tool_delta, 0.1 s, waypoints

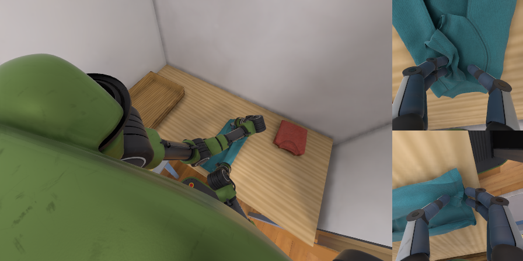R 120 814 135, -12 99 8, -76 -4 -65, 28, tips 0 -23 145, 12 22 147, -12 22 146. L 270 814 396, 0 100 0, -59 0 81, 37, tips 0 28 145, 12 -26 146, -12 -26 146. Base. Camera 843, 0 89 45, 100 0 0

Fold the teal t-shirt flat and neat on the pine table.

R499500486500500500499t500500500i500500500m500501500 L500503485500501500499t500500500i500499500m500500500 B499501500
